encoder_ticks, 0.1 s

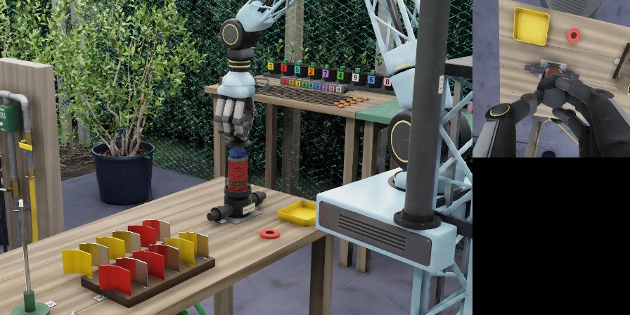R joints 15 24 20 108 -10 50 -96, 667 11 250, 0 1 -100, -27 96 1, 39, tips 0 -26 175, 30 16 176, 0 36 179, -30 14 174. Torso joints 513. Camera -770 1302 745, 72 -64 -28, -66 -75 0
2223,2318,2277,3281,1934,2615,958,39,0,-26,175,30,16,176,0,36,179,-30,14,174,513

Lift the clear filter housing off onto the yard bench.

2268,2328,2338,3278,1898,2622,723,24,0,-7,168,30,13,174,0,10,172,-30,13,174,513
